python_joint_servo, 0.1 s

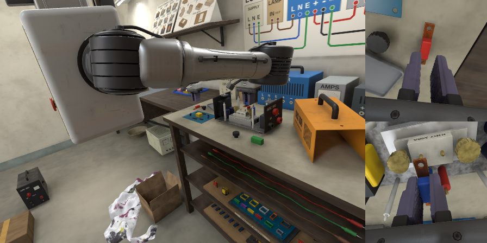R joints 78 14 -87 68 79 -86 51, 619 -50 104, 0 1 -100, -5 100 1, 13. L joints 74 44 -87 72 82 -79 31, 613 351 61, 0 0 -100, -5 100 0, 16. Torso joints 320. Base. Camera -73 -613 395, 47 80 -37, 82 -55 -16
right.servo_j([1.367, 0.245, -1.515, 1.188, 1.387, -1.496, 0.892])
right.gripper.move(0.013)
left.servo_j([1.299, 0.776, -1.524, 1.260, 1.432, -1.377, 0.546])
left.gripper.move(0.016)
torso.move(0.320)
base.move(0.000, 0.000, 0.000)

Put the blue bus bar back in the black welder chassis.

right.servo_j([1.361, 0.238, -1.522, 1.173, 1.382, -1.497, 0.886])
right.gripper.move(0.000)
